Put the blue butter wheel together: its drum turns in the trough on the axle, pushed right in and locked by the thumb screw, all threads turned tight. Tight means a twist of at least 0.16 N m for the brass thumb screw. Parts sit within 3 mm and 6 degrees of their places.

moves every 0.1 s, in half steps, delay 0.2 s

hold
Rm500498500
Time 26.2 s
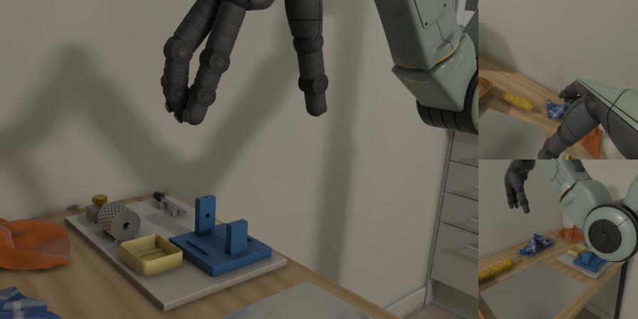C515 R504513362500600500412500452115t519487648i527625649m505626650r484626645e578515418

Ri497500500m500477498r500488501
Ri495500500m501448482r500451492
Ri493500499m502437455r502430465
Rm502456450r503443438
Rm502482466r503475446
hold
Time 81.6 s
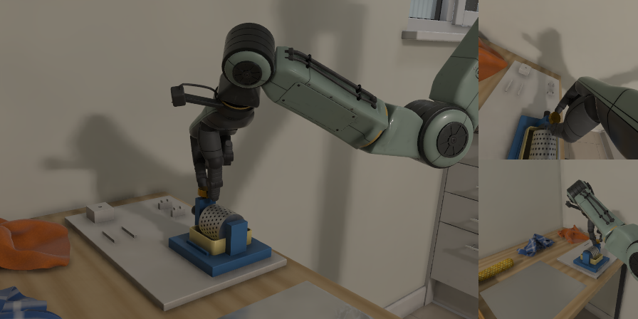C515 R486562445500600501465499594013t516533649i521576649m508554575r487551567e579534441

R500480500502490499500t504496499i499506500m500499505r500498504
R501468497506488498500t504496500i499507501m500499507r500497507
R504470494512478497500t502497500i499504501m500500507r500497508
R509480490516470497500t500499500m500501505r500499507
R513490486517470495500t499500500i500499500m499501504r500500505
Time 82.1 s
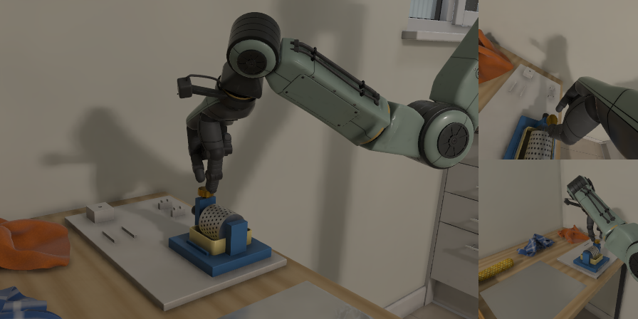C515 R487556445501600505453496588020t520529648i520584650m508553582r487548574e580534441

R516498487517470495500
R517504484518468497500m500500503r500500502
R517506484518468497500m500500502
R515506485517470495500m500500502
R516506487515470496500m500499502
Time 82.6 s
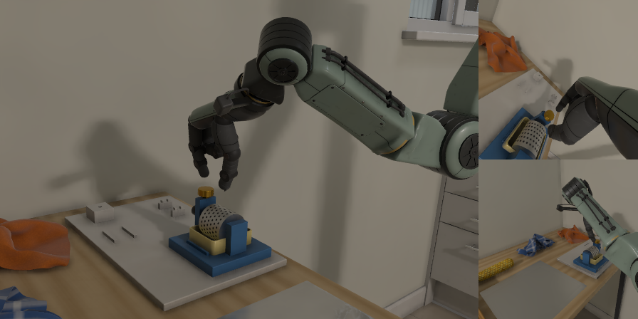C515 R491556441501597523428484568020t520529648i520583650m508554587r487548580e588539440

R516506487516468497500
R516506487518468497500
R516506487517470495500m500500501
R516506487515470496500
R514506487516470497500
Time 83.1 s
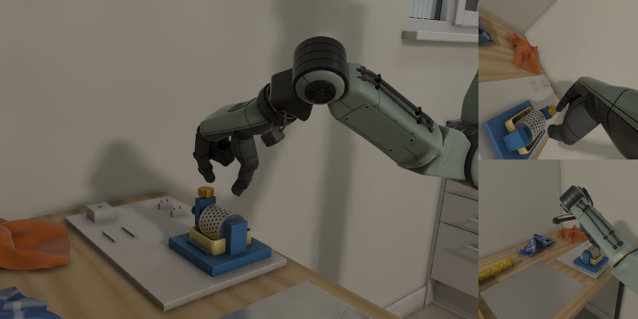C515 R495557438495592539411479540019t520529648i520583650m508553589r487548580e598543442

R515506489518470497500
R517506488517468495500
R516506487517468495500
R517506488516470497500
R517508488515470496500
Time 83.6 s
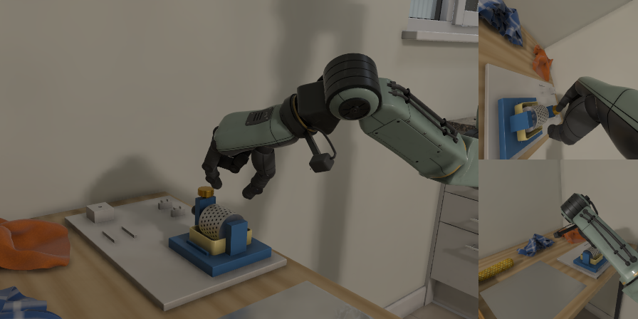C515 R499558435485585551403479507019t520529648i520583650m508553589r487548580e608546445

R517508488517468495500
R515508489517468495500
R515508489516470497500
R517512488516470497500
R518512490517468495500
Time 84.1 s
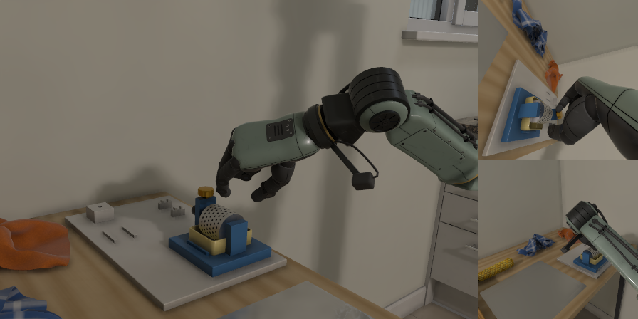C515 R503560432472576558405484475019t520529648i520583650m508553589r487548580e618548450

R518512490517468495500
R517516493515470496500
R513520494515472496500
R508518499514476496500
R505516502510480498500
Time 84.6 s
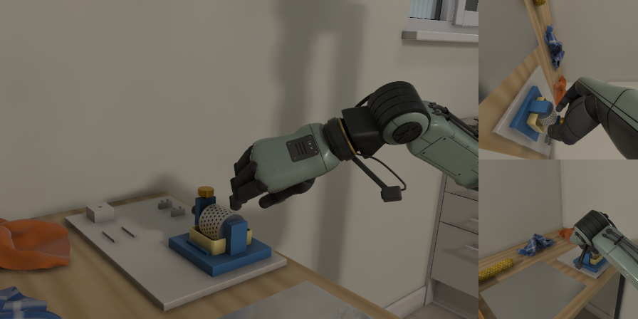C515 R507564430457567560416495446019t520529648i520583650m508553589r487548580e626549455

R502512504506486498500
R499508503504492498500
R497502503502496499500
R495502504
R496500506
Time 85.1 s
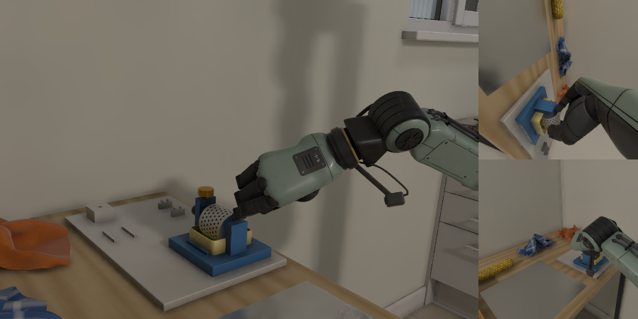C515 R507566430451565559423500436019t520529648i520583650m508553589r487548580e629549457

R496500506
R495500504
R495500504
hold
hold
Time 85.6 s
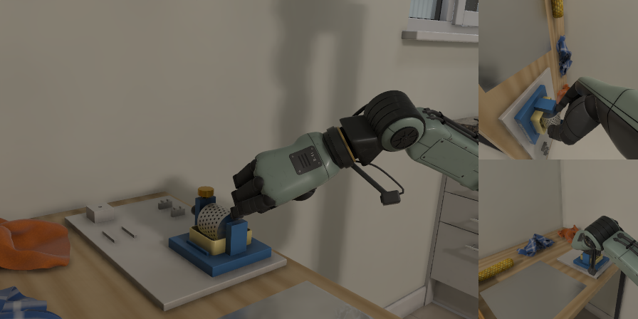C515 R506566432451565559423500436019t520529648i520583650m508553589r487548580e629549457

Ri500499500
R504494498t500497500i500502500
R509474492t500494500i500506500
R519454488t500491500i500509500
R534438488t500490500i499511500
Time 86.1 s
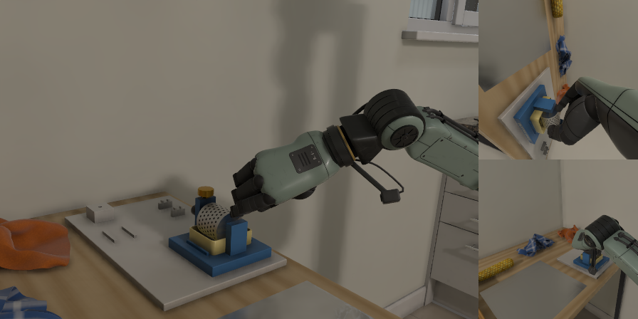C515 R507564431451565559423500436023t519526648i520585650m508553590r487548580e629549457

R546430491t500489500i499511500
R552428495t500489500i500511500
R553432497t500489500i500511500
R547440497t500489500i500511500
R539452499t500489500i500510500
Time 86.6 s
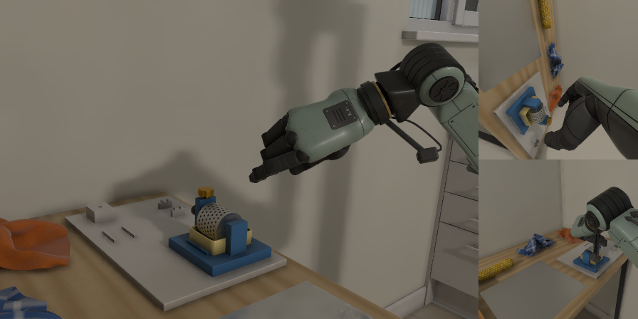C515 R519545429451565558423499436049t519510649i519603650m508553590r487548580e630549457

R528464499t500489500i500510500
R519476498t500489500i500508500
R508488499t500489499i500509498
Rt500492499i500508498
hold
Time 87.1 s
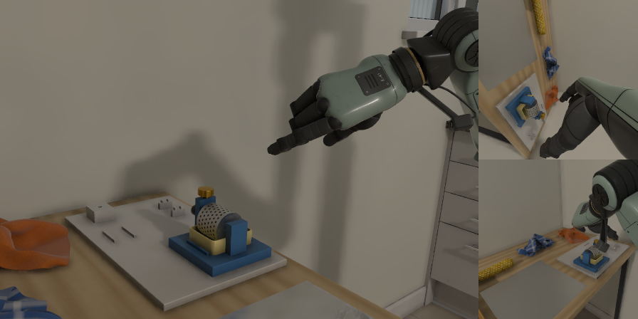C515 R526536428451565558423500436075t519491648i519619650m508553590r487548580e629549457

hold
hold
hold
hold
hold
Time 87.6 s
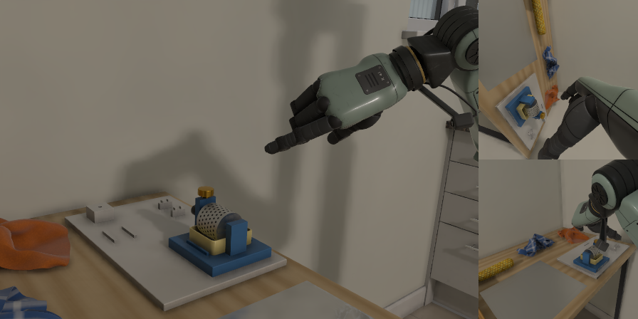C515 R526536428451565559423500436083t519487648i519625648m508553590r487548580e629549456

hold
hold
hold
hold
hold
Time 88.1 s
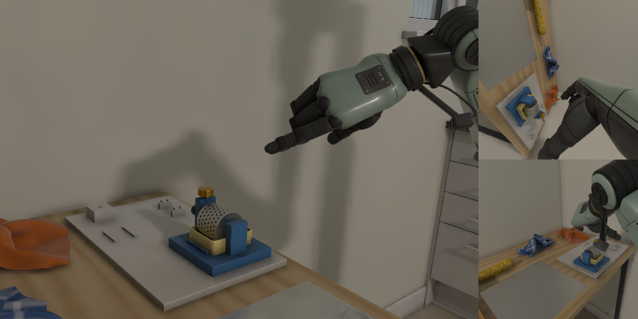C515 R526536428451565559423500436083t519487648i519625648m508553590r487548580e629549456

done
